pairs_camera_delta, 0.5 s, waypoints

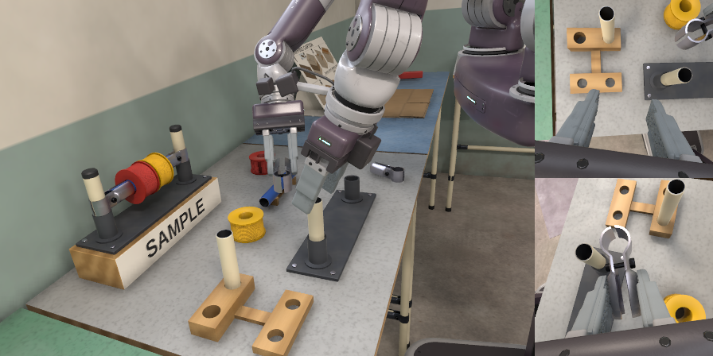R 28 -18 762, 7 99 -14, -99 8 8, 32. L 69 19 574, -25 75 62, 59 -39 71, 56. Base. Camera 476, -10 -91 -41

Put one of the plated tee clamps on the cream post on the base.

R: position x=+53 y=+14 z=-8 rotation rx=+0.3 ry=+0.2 rz=-0.1 grip=-32 | L: position x=+1 y=+0 z=+0 | base forward=+0 left=+0 turn_left=+0.0
